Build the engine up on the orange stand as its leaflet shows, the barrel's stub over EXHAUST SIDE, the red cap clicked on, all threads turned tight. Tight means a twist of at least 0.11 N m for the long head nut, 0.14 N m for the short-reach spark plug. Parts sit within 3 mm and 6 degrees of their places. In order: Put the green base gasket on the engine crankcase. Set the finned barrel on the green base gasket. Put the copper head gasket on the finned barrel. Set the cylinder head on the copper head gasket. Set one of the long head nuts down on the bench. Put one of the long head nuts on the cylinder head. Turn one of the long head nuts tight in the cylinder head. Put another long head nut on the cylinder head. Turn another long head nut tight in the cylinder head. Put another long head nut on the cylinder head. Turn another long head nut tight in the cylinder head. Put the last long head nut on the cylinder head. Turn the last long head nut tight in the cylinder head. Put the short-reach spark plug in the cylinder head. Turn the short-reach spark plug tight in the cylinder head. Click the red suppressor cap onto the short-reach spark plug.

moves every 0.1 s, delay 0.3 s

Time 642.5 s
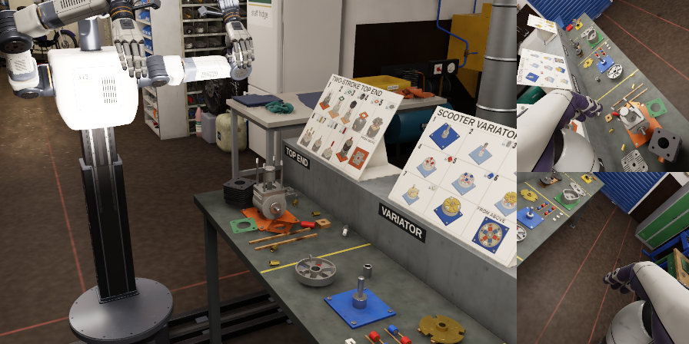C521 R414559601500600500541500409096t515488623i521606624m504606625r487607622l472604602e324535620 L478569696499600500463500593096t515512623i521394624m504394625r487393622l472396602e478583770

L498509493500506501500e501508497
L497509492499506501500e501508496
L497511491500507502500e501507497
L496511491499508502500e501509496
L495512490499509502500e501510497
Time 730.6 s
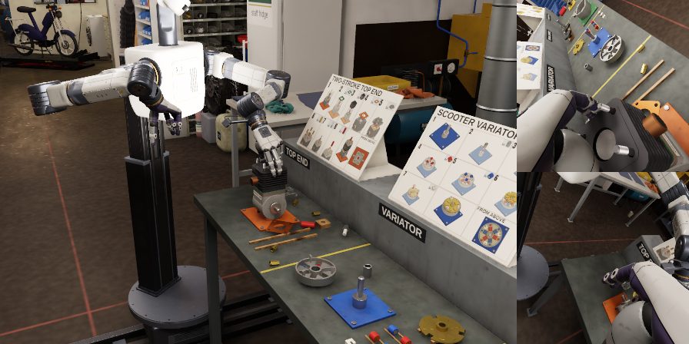C521 R424615628501600500544499590096t515488623i523604625m507607625r490540566l479539560e340583624 L507649646518598506461502592088t515506624i524403626m506403626r490457556l478458551e517599745

Lt500503499i499495498m500494500r500501503
Li499494498r500502507l501502506
Lr500500504l501501504
Lt500499500i500495498m500500499r500500504l500500503
Lt500499500i500499500r500500502l500500502
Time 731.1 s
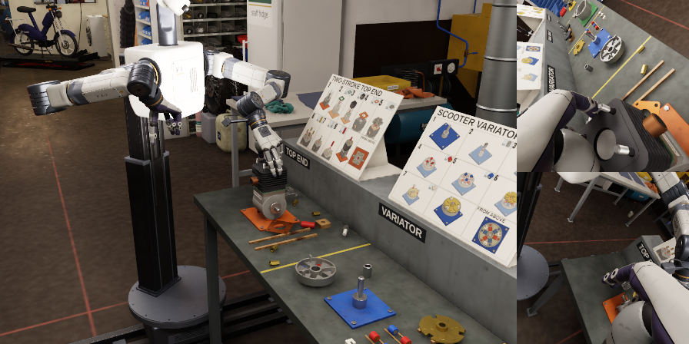C521 R424615628501600500544499590096t515488623i523604625m507607625r490540566l479539560e340583624 L507648646518598505461502592096t515512623i524397625m506394626r490458558l478459553e517598745

Li500501500r500500502
Li500501500
Lr500500502l501500501
Lr500501501
Lr500501501
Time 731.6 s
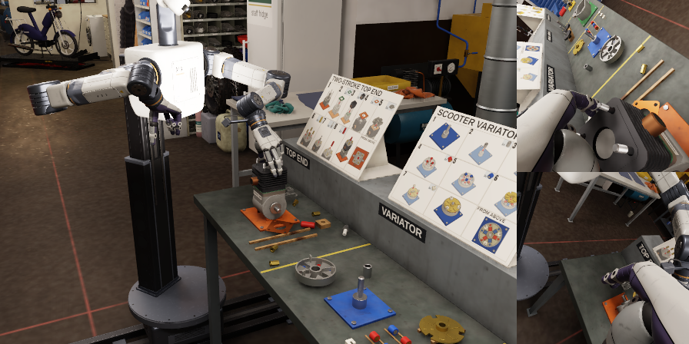C521 R424615628501600500544499590096t515488623i523604625m507607625r490540566l479539560e340583624 L507649646518598505461502592096t515512623i523394624m506394625r490459564l478460558e517599745

Ll500501501
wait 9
L501501499
hold
L501501499
hold
hold
hold
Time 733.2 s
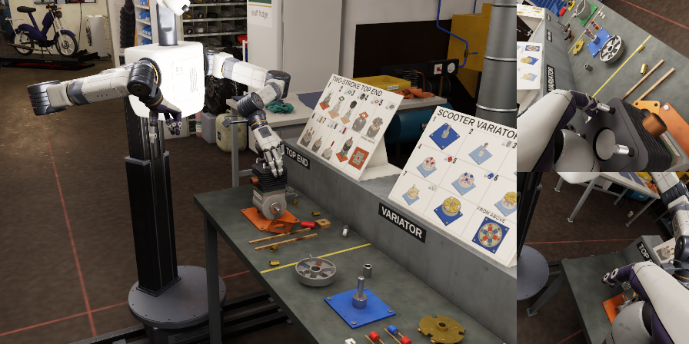C521 R424615628501600500544499590096t515488623i523604625m507607625r490540566l479539560e340583624 L507649646518598505461502592096t515512623i523394624m506394625r490460566l478461560e517599745

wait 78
Rm500499500
Ri498502499m499488501
Ri495502499m498457488
Ri493502499m499442464
Ri494502499m500455455
Rm501479465
Rm501495485
Rm501498493
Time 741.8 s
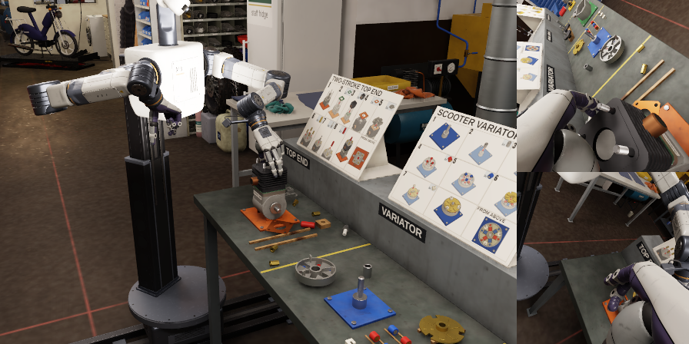C521 R424615628501600500544499590076t515488623i517605624m505554603r490540566l479539560e340583624 L507649646518598505461502592096t515512623i523394624m506394625r490460566l478461560e517599745

Rm500500495
hold
hold
hold
hold
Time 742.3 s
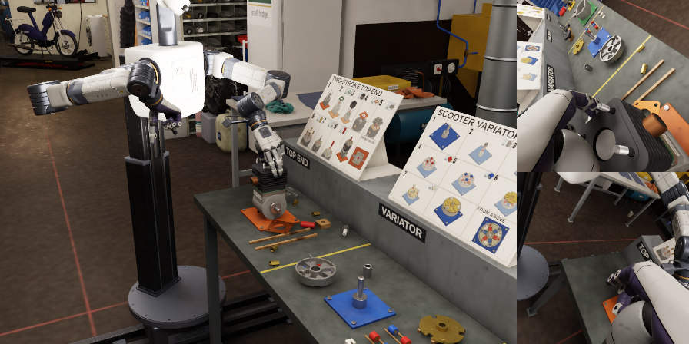C521 R424615628501600500544499590071t515488623i515605624m506544575r490540566l479539560e340583624 L507649646518598505461502592096t515512623i523394624m506394625r490460566l478461560e517599745

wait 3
R511507497501505502500t500513502i500493502 L500488500
R523515494502510504500t500517502i500489502 L502475502500501500500e504485501
R537524490503516506500t500515501i500489501 L510464509500505501500e512479514
R544528488504519507500t500509500i500489500 L520463520500510503500e519481528
R548530488505521507500i500491500 L528465530499514505500e523486541
R549531488506522506500i500496500 L530468536499517506500e523489549
R549531488506522505500t500503500 L526472542499519506500e520492551
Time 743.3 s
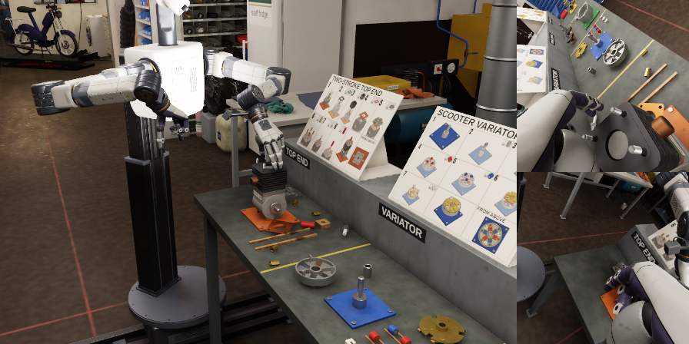C521 R431620626496600503554500584051t515503625i515595626m506544574r490540566l479539560e345582620 L508641647518598505463502593096t515512623i523394624m506394625r490460566l478461560e519594746

R548532487506522505500t500510499i500494500m501500499r500500498l500500499 L520474546500519506500e517492554
R547532486507522505500t500503500i500497500m501500500r500500499l501500500e539501489 L514476549501519506500e513495552
R547532487507523504500t500510499i500488499m500500498r500500498l500500498 L511478551501518506500e509498551
R548532490507523503500t500494500i500502500m500500501r500500501l500500501 L508480552501518506500e506499549
R547534494507522503500i500504500 L507482551501517506500
